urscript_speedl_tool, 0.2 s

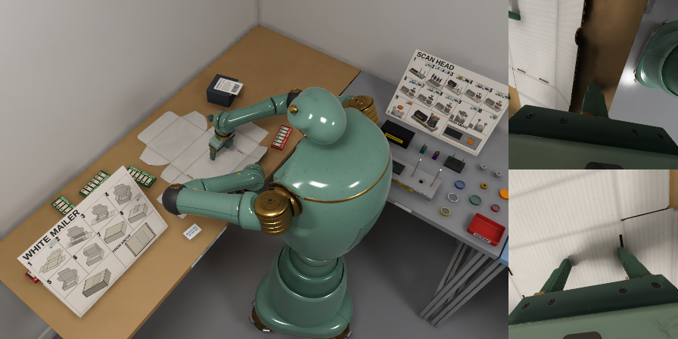R -139 1425 1144, -15 98 12, 62 0 79, 86. L -61 1416 915, -29 92 24, 73 38 -57, 0. Base. Camera 2301, 0 81 59, 100 0 0

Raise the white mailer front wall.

speedl(in_tool([-0.008, -0.001, 0.024, -0.02, 0.04, 0.00]), a=5) # right
rq_move(56) # right
speedl(in_tool([-0.011, -0.009, 0.022, -0.02, 0.00, 0.00]), a=5) # left
rq_move(255) # left
set_base([0.000, 0.000, 0.00])
